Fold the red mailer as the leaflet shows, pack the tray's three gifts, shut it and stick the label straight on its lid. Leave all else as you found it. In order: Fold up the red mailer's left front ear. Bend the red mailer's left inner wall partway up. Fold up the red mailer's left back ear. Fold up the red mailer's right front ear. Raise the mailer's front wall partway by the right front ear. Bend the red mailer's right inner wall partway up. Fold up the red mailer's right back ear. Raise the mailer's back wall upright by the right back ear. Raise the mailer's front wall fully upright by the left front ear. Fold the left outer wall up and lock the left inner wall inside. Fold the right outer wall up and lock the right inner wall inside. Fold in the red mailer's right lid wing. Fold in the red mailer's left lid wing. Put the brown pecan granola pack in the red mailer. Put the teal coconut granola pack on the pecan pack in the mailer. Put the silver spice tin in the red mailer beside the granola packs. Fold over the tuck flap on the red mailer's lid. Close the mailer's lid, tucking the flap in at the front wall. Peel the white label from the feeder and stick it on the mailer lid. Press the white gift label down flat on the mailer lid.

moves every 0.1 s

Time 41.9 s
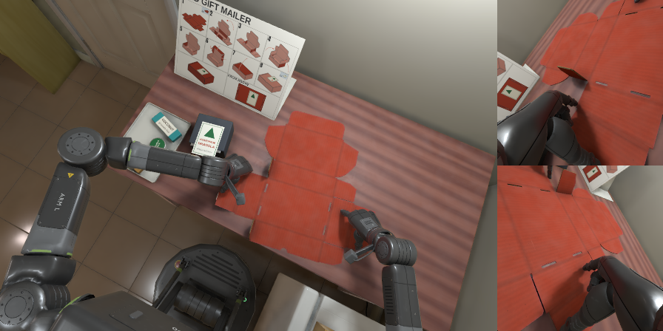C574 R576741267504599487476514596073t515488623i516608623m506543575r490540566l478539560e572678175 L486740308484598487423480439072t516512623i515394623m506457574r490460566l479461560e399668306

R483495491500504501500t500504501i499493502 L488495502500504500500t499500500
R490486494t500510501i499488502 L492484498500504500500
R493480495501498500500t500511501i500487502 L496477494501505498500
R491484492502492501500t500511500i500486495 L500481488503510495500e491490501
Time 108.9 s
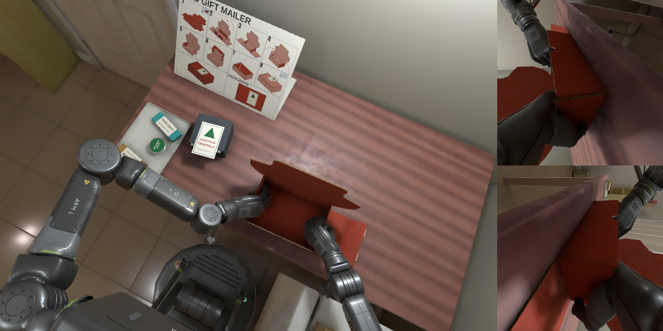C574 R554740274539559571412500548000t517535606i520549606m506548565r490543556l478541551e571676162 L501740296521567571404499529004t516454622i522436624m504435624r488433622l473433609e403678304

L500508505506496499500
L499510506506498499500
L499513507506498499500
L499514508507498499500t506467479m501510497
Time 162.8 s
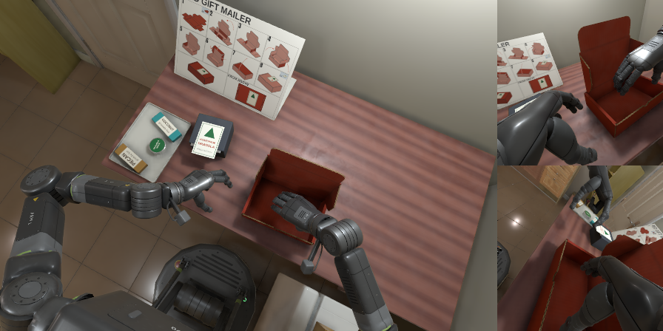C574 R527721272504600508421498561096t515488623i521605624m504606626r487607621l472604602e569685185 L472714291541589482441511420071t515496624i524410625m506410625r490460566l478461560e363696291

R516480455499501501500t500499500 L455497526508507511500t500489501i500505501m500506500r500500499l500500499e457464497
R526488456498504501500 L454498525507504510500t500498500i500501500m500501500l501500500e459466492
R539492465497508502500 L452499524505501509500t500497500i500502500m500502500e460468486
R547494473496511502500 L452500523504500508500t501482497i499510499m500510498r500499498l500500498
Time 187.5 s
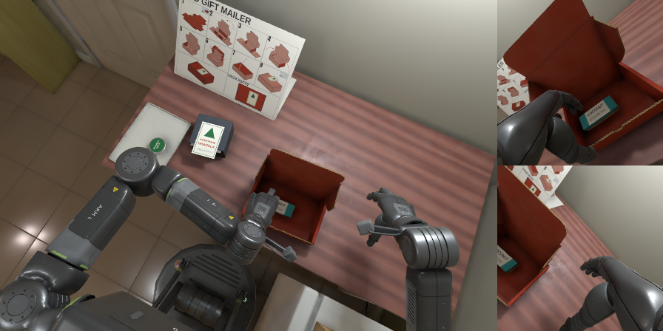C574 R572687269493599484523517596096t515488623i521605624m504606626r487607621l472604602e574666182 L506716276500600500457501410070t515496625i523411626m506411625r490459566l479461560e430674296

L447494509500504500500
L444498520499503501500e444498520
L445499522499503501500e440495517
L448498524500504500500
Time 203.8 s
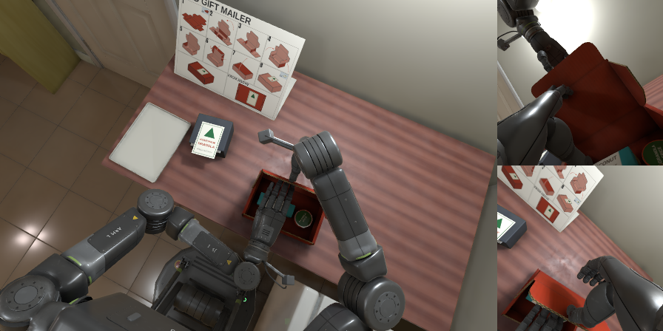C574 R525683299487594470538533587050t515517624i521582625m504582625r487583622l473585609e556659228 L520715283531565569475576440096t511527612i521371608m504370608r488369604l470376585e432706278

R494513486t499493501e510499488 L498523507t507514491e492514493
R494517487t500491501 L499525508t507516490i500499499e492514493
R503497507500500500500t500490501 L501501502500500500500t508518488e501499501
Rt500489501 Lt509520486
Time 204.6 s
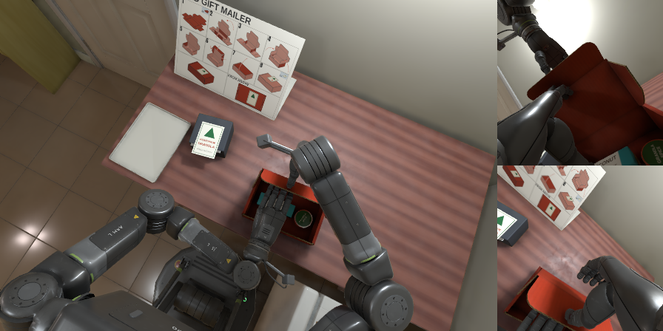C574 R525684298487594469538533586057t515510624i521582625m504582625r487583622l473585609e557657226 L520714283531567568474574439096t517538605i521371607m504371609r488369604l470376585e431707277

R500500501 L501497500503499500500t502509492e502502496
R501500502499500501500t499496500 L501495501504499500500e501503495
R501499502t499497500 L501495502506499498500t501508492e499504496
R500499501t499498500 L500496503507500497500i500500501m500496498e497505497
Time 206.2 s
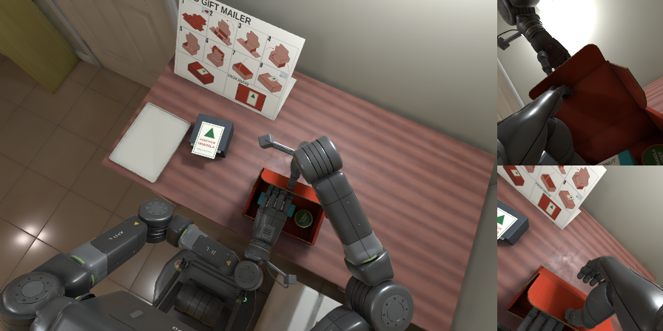C574 R525684298485594468538535586057t515510624i521582625m504582625r487583622l473585609e557658226 L521714283532565569477576439096t513537605i521371608m503370609r488369604l470376585e429714271

Rt499498500 Lt499510491i500500499
R500499502 L499499501502500501500m501499499
R504497511 L500495503501500503500m501498499
R506496516500500499500 L501493505501500503500t499510491
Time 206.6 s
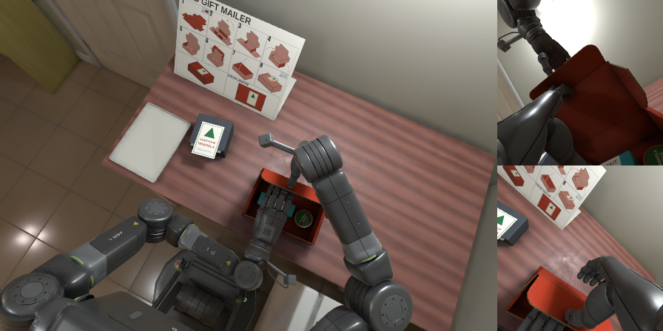C574 R526684298486594468537535586057t515510624i521582625m504582625r487583622l473585609e556657227 L521714283532564570476577440096t514537605i521371607m503371609r488369604l470376585e430713272

R505496515 L501494508m501498499
R503497510t500501500 L501497509502501500500t501502499
R501498505 L500500508503500499500t502500501m500498499
R499499501 L499504506t501499501
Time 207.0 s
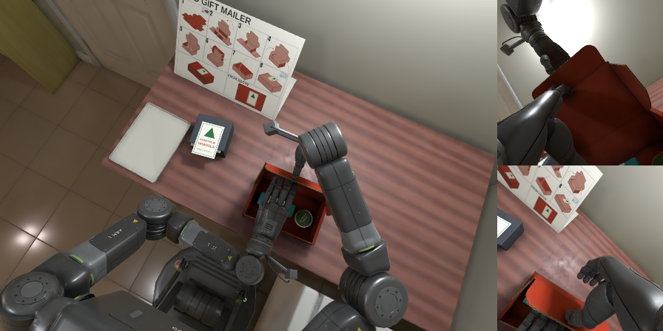C574 R528683304486594468538535586057t515510624i521582625m504582625r487583622l473585609e554656230 L522712287531563571475578442096t514537605i521371607m505371609r488369604l470376585e430712273

L498510504501500499500t501499501
R497500497 L496515502m499498499
R496501494t500499500 L496515499500500500500m499500500
R494502489 L496511495500500500500e498502498
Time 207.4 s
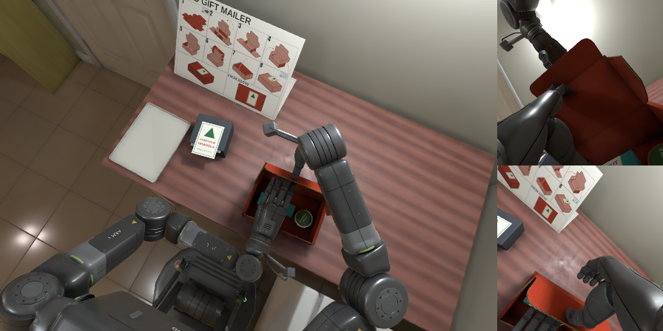C574 R528683304486594468538535586056t514511624i521582625m504582625r487583622l473585609e555656230 L521717288532561572475579444096t515536606i521371607m505368607r488369604l470376585e428714272

R492504484t501499501 L496507491m499501501
R492504484 L496503492m499501501
L497501495m499502501
R498500497
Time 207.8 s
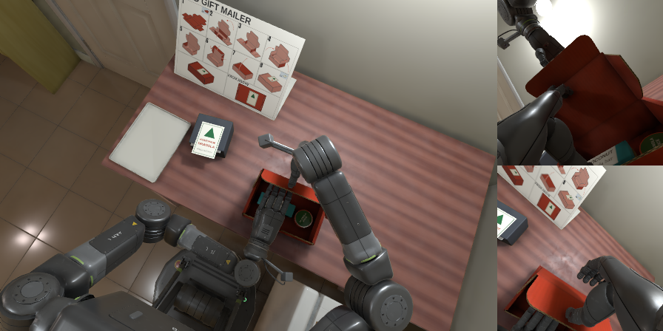C574 R526684298486594469538534586055t515512625i521582625m504582625r487583622l473585609e557658227 L520720285532561573475579444096t515536607i521371607m503369608r488369604l470376585e427714272

Rt501498500 Lm500501501
hold
R498500498t501498499 Lm501500501
R495505492 L498501499
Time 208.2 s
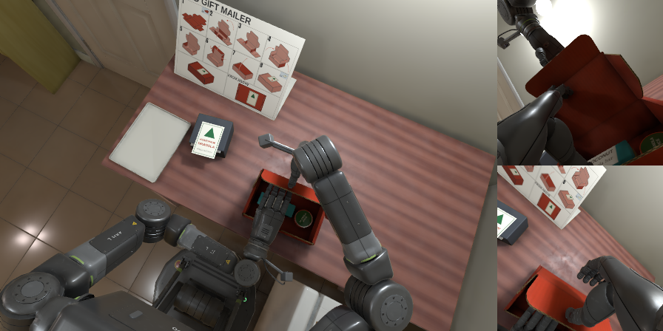C574 R526684298486594468538535586055t515512625i521582625m504582625r487583622l473585609e557658227 L520720285532561572475579444096t515536607i521371607m503370608r488369604l470376585e427715271

R492512485 L498503499
R492517485 L499505499t499502499
R494518490 L500506501t499503498
R496516495 L500507502
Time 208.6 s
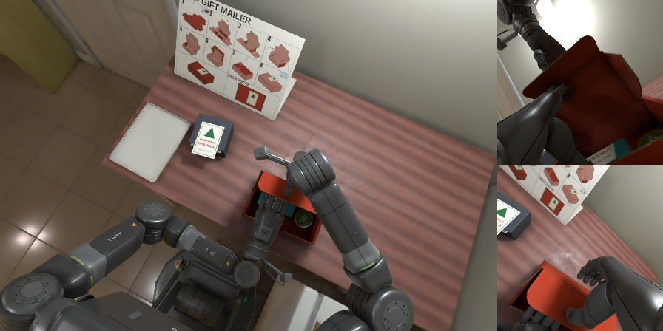C574 R524689293486594469538534586055t515512624i521582625m504582625r487583622l473585609e559662223 L520721285532560573476580445096t514534608i521371607m504370608r488369604l470376585e427715271

R498514499t500501500i500498500m500498500r500498500l500498500 L499507502t501501500i500502502m500502502r500502502l501503503
R501510505t500508501i500492500m500492500r500492500l500492500 L497504498t501494506i500507507m500507507r500508507l502507508
R503505510t500512500i500488500m500488500r500488500l500488500 L496500493t500490508i500511510m500511510r500512510l502511511
R504503512i500490500m500493500r500490500l500495500 L495496489500500500500t500491506i500512509m500512509r500513509l501512510
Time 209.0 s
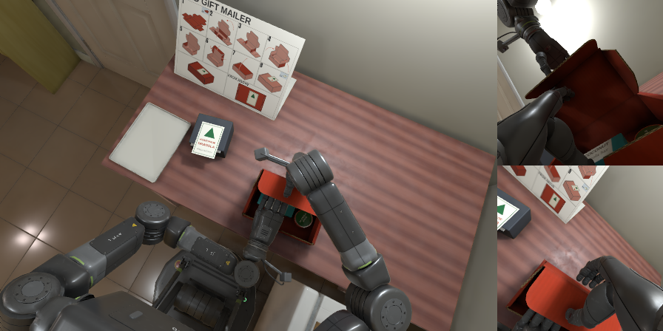C574 R524694295486594468537535586047t514512625i521574625m504575625r487575622l472577609e559663224 L519723284531561572475579444096t516527614i521377614m504377615r488377611l472384593e427716270

R504504511t501512500i500495500m500495500r500495500l500495500 L494494488501500499500t500494504i500514509m500513509r500513508l500512509
R502509507499500501500t501504500r500498500 L494492488503501499500t500498501i500513507m500513507r500512507l500504503
R500513502497500501500t501507499i500498499m500498499r500496500l500494500 L495491488504501498500t499500500i500506503m500506503r500504503l500503502
R499513498500500500500r500496500 L495489487506500497500t499502500i500504503m500504502r500504502e498507492
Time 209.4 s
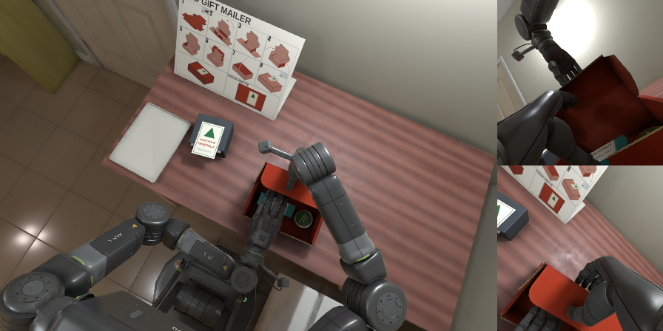C574 R525696298485593466537537585039t514516625i521570625m504570625r488570622l472572609e557664226 L518721281532558574476581447096t516514621i521392623m504391624r488390620l472393601e426716270

R497509496505500498500i500499500 L495487487508500496500t499501501e496511487
R497505496505500497500 L496484488509501496500t500503499i500503501m500504501e496511488
Re503499497 L496480491509500496500t501483502i499513504m500508501r500501501e499505494
Rt501504500i500499500r500499500 L495482491501500499500t501468503i499519505m500511501e501502497
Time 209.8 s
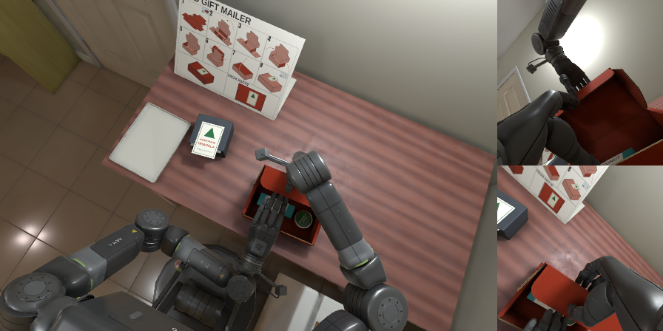C574 R525698297487595470538533587035t514518624i521568625m504569624r488567622l472569609e559666224 L517714277536546581482589458096t515508623i521398625m504397626r488393621l472395602e425720266

L493487488492501503500t500506499i500496499m500497500
L493495490488505502500t500516498m500493499
R499502500t501505499 L493501495487509498500
L492504499486512495500
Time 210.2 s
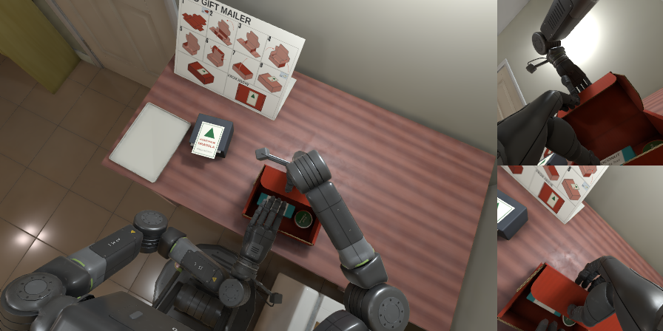C574 R525699297487594470538533587036t515518624i521568625m504569624r488566621l472569609e559665224 L514712273540557571477582447096t515511624i521395624m504394625r488393622l472395602e422722265

R499502500 L491503499486513494500
L490503499487513495500
L490503500487513495500e472499514
L490503501488514494500
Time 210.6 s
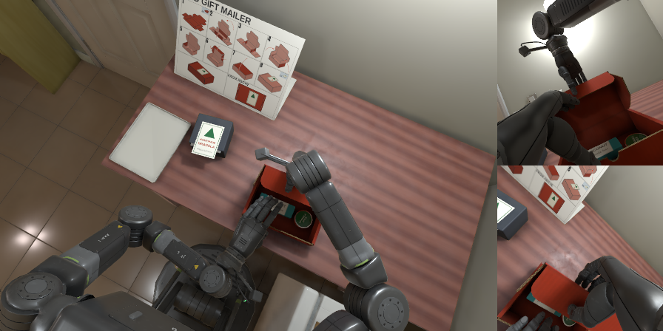C574 R525699297487594470538533587036t514517624i521568625m504569624r488566621l472569609e559665223 L512714272554565553472573438096t516512623i521394624m504394625r488393622l472395602e411723270

L489503501489514493500
L487504501489514493500
L487503502489514494500
L487502503489515494500
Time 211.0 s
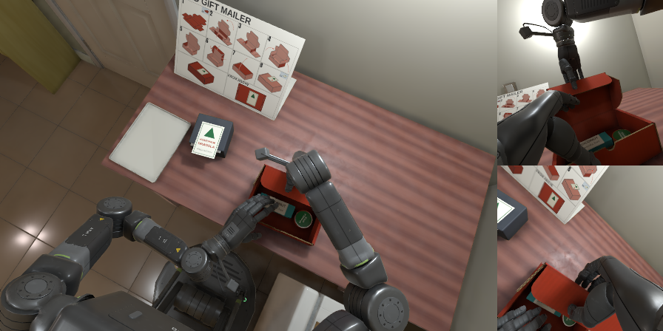C574 R525699297487594470538533587036t514518624i521568625m504569624r488566621l472569609e559665223 L507716271570567526464564432096t516512623i521394624m504394625r488393622l472395602e396721276

L485502504489515494500e460483517
L474504509491515499500e452474521
L461505514493515504500e442463524
L452505519494515507500e436451523
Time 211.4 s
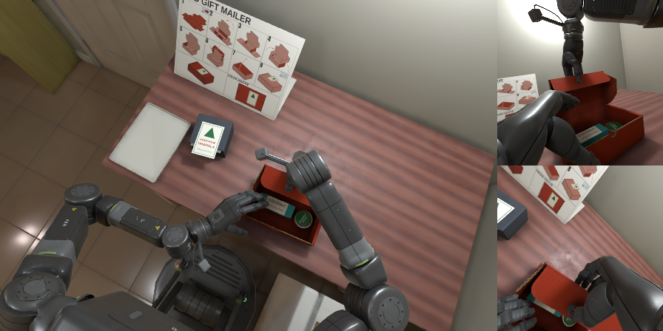C574 R525699297487594470538533587036t514518624i521568625m504569624r488566621l472569609e559665223 L497717274574567501450555433096t516512623i521394624m504394625r488393622l472395602e376710285

Rt501505500 L449505521495515508500e437443517
L451504521495515508500
L455503520495514508500
L472501513497509505500
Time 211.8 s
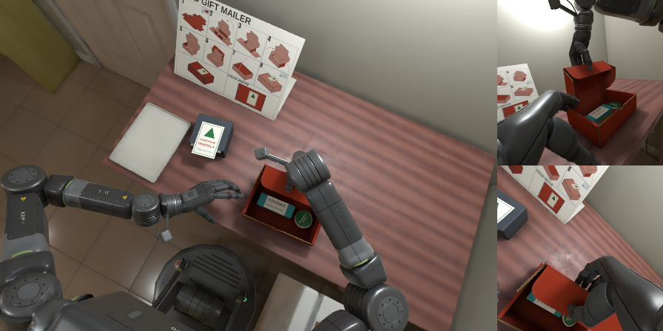C574 R525699297487594470538533587035t514518624i521568625m504569624r487566621l472569609e559665223 L477720282564575481431544442096t516512623i521394624m504394625r488393622l472395602e352687290

L489499505
Rt502504500
hold
hold
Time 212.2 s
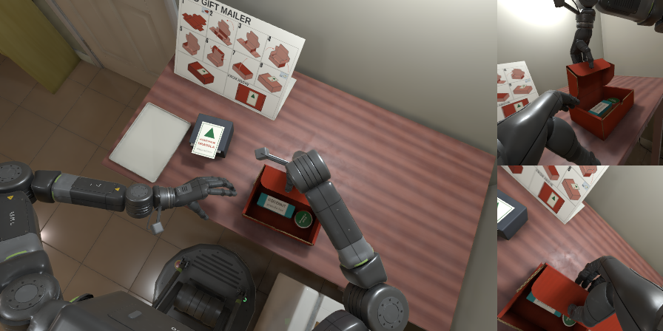C574 R525699297487594470538533587035t514518624i521568625m504569624r487566621l472569609e559665223 L474720284562575478429542444096t516512623i521394624m504394625r488393622l472395602e350683290

L505497512503503505500
L509495525505507509500
Rt502507499i500497500m500497500r500499500l500498500 L512493534506509510500
Rl500496500 L512493534507509510500
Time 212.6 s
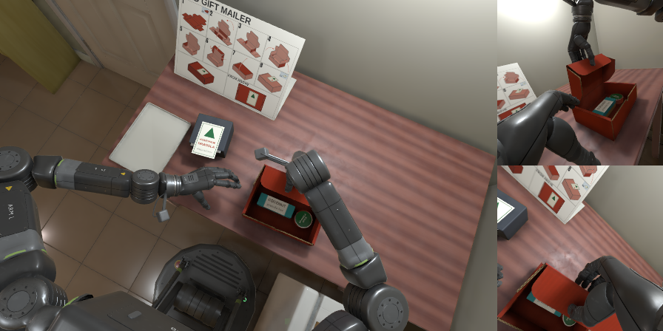C574 R525699297487594470538533587035t514518624i521567625m504569624r487566621l472568609e559665223 L477719292553582478421538452096t516512623i521394624m504394625r488393622l472395602e356671297

Rl500497500 L513491534507510510500
Rr500499500 L513490534507510511500
L513490534507508511500
L513491531508508510500
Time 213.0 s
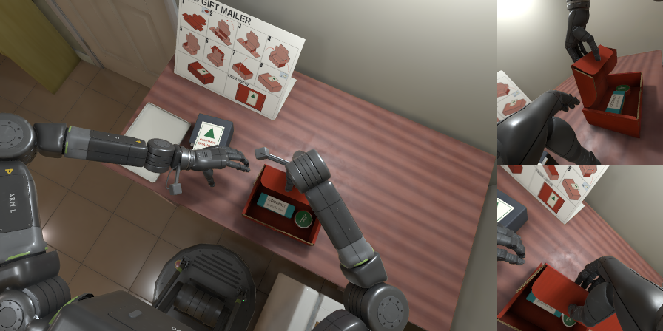C574 R525699297487594470538533587033t514519624i521566625m504567625r487565621l472565609e559665223 L482716307537591480410530467096t516512623i521394624m504394625r488393622l472395602e376641304

L513492528507508509500e559445492
L513493524506509508500e547468492
L514497520504512507500e538491497
L515501517503516506500e535504500
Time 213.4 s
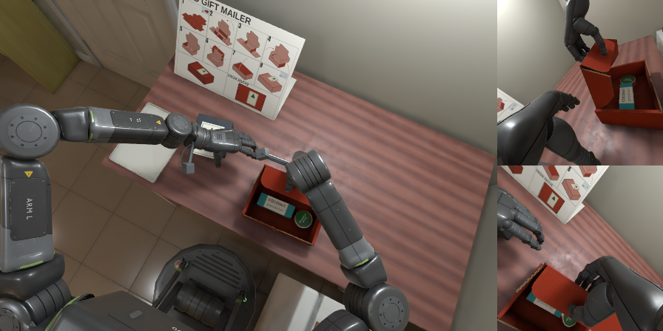C574 R525699297487595470538533587033t514519624i521566625m504567625r487565621l472565609e559665223 L488714317524596484404521483096t516512623i521394624m504394625r488393622l472395602e396625301

L517503514502518505500e534513502
L519503510501518503500e533518502
L520504507500518503500e532524502
R498503497503500499500 L522505504500518502500e531531502
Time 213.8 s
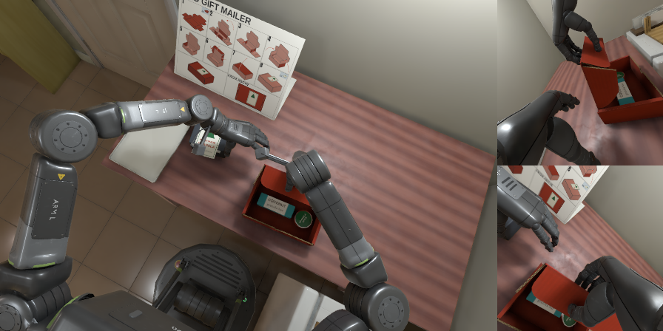C574 R525699297487595470538533587033t514519624i521566625m504567625r487565621l472565609e559665223 L495716322513597481402515510096t516512623i521394624m504394625r488393622l472395602e410632302

R497507493509501496500 L525508502500516502500e532538501
R495510488513501494500 L530514496500514501500e533543497
R492510483515501494500t502506500r500499500 L536520488499511499500
R491511479516500493500t501502500 L539526482499507497500e535549490
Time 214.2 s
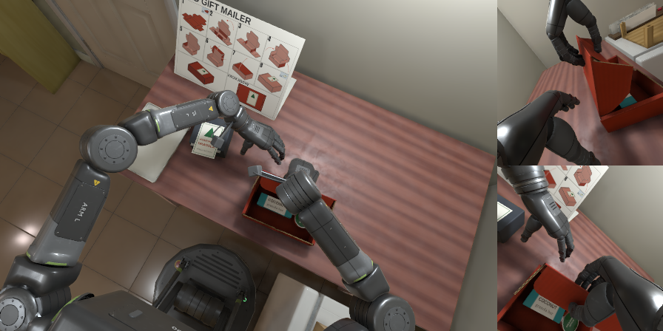C574 R524701294494599486540515590029t514521624i521565625m504567624r487564621l472565609e563668216 L508722321507597478406514530096t516512623i521394624m504394625r488393622l472395602e425649300

R490513477517500493500t500499500r500501500 L539528478502503496500e525544490
R489515478517500492500r500501500 L532525477502501496500e517533490
R489517479518500492500r500501500 L521517474500503498500e514520491
R490519479517500493500t500501500r500499500 L509510478499504500500
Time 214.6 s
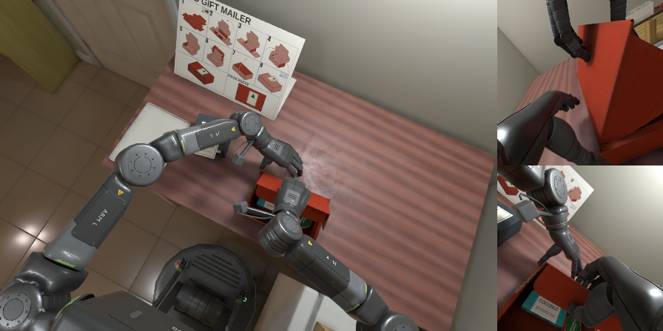C574 R521705287506599512541487590034t514519624i521568625m504569625r487567622l472565609e567674207 L522732311510597478408517535096t516512623i521394624m504394625r488393622l472395602e434663296

R489524477513500494500t501501501i500499500m500500501r500499500l500507500 L502503488499502500500
R490523480509500496500t501508500i500496500m500498500l500499500 L499500496
R494511491505500498500t501513499i500498500l500499500
Rl500499500
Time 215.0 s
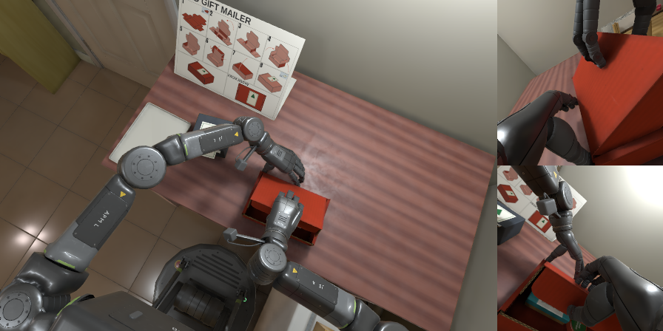C574 R518711281512596527539471587038t515516625i521569626m504570626r487567622l472567609e567680201 L522733308509597477408517536096t514512623i520394624m504394625r488393622l472395602e434664296

R499503500l500499500 Lt501500500
Li501500500
hold
R499503499500500500500t500507499i500498500 Li502500500
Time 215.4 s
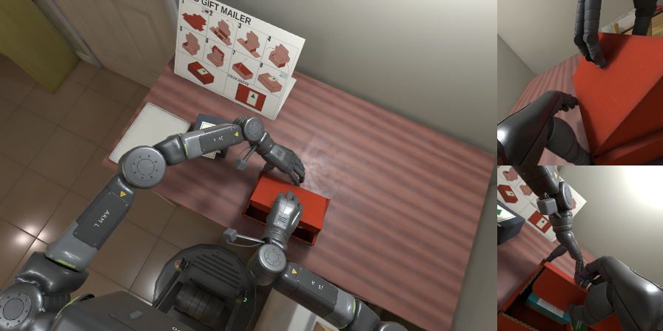C574 R518712280512595527539470587036t515518625i521569626m504570625r487567622l472566609e567680201 L522733308509597476408518536096t514512623i520395624m504394625r488393622l472395602e434664296

R497509495503500499500t500506499 Lt502500500
R495517491507500497500t500505499i500499500
R494520489510500496500
R495519491510500496500t500507499
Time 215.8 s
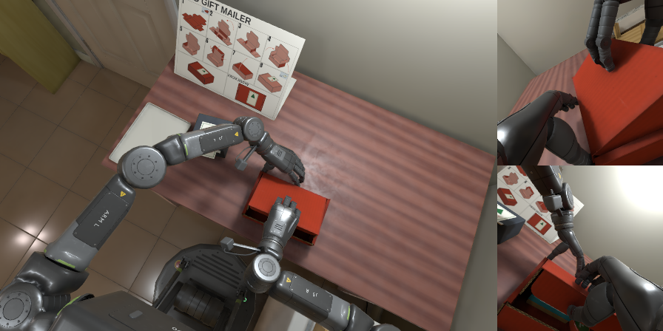C574 R517715278515593534538462585038t514516625i521568626m504570625r487567622l472565609e567685197 L523733308509597477408518536096t515513623i521395624m504394625r488393622l472395602e434664296

R496515494506500497500t501511498i500497499
R497512496t501510499 Lt502499500i502501500
R497508497498500501500t500503500i500499500m500499500 Li502502500
R497506497495500502500t500499500i500501500m500500501r500501500 Li501502501
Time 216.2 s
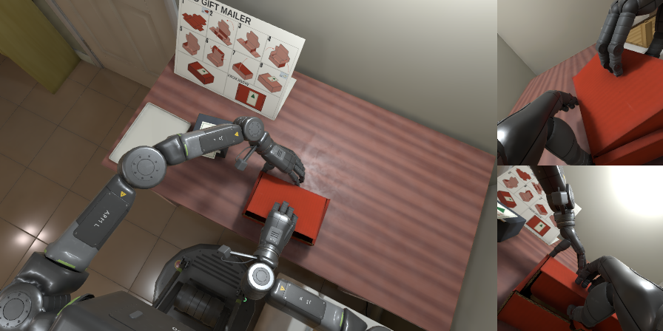C574 R516720276519589541536455581039t514516625i521569625m504571625r487567622l472565609e566689195 L523733308509597477408518536096t515512622i521395624m504394625r488393622l472395602e434664296

R497503496492500504500t500498500i500502500m500501500l500502500e502492504 Lt502499500i501504501
R497502495488500505500t500499500i500502500m500501500r500502500l500503500 Lt502498500i501505501
R497501494486500506500t500500499i500502500m500501499r500503500l500503500 Lt502497500i501506501
R496502493486500506500t500497500i500505500m500504500r500506500l500506500 Lt502497501i500507502
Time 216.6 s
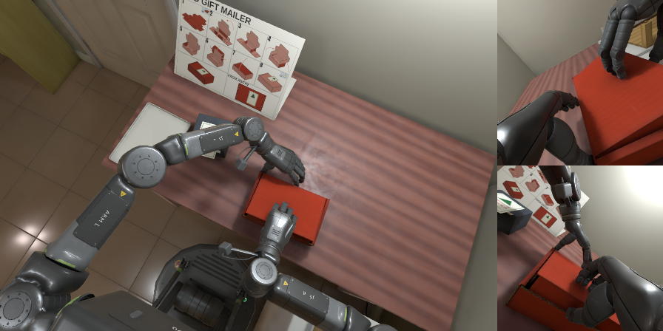C574 R515722274513595528539469587047t514512625i521573626m504576626r487569622l472568609e566686197 L523733308509597476408518536096t516511622i521398625m504394625r488393622l472395602e434664296

R496502492487500505500t500493500i500513500m500509499r500515500l500516500 Li500508503
R495503492488500505500t501489500i500519499m501514499r500518500l499521499 L498497499t500498501i500508503
R496505494489500505500t501494500i500517499m501513499l501516499 L499488500503500502500i500504501
R497507495491500504500t501498500i500506499m501509499l501507499 L500477501506501505500t500498500e501480500
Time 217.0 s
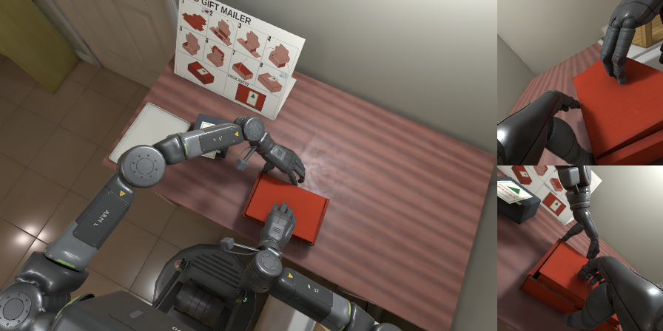C574 R513723271506599513540486590070t515504625i521590625m504589625r487586622l471587609e567684198 L523733308509597477408517536095t517509623i521404627m504394625r488393622l472395602e434662296

R497508496492500504500t500501500i500498500l501502500 L498465502510502508500t499501500i501498499e501470501
R497508496493500503500i500496501 L495460503512502510500t499504500i500489497e500464499
R497508497495500502500t500501500i500497501m500499501 L485461503513502510500t499504500i500486496e493459502
R498506498497500501500i500496501m500497501 L475468501512502510500i500488497e483460503
